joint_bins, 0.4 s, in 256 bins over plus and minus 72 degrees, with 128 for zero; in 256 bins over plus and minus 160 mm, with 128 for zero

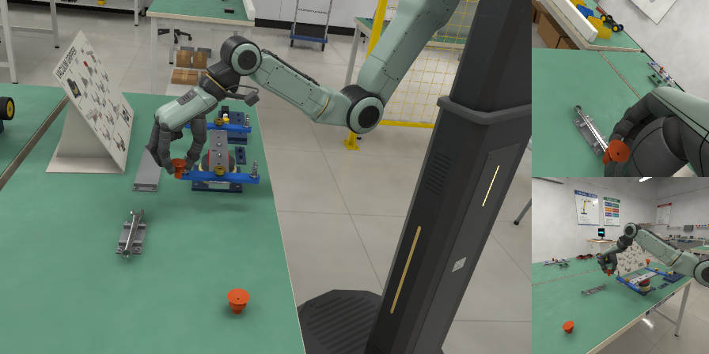R joints -78 19 100 3 -79 -5, 181 611 954, 1 5 -100, 12 99 5, 21, tips 19 33 148, 31 73 150, 8 73 149, -14 51 68. Torso joints 703. Base. Camera -626 1004 1432, 69 -54 -48, -56 -82 11

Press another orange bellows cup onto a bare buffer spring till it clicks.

133 125 142 121 118 136 11 128 129 128 128 126 127 127 127 128 128 128 128 128 128 128 128
